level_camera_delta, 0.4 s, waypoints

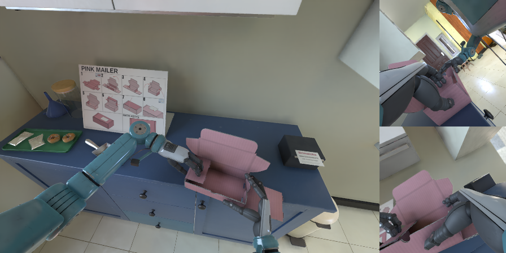R 158 511 232, -63 13 77, 71 -32 63, 96, tips 15 -10 124, 21 103 125, 4 104 125. L 4 501 291, 49 85 -18, -80 52 30, 43, tips 15 -18 124, 21 -77 126, 4 -75 124. Base. Head 10 44. Camera 1361, 0 69 72, 100 0 0

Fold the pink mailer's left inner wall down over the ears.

R501506500497501503488t503503501i500500500m493493501 L503510499501500504499t500500500i500501500m499500501
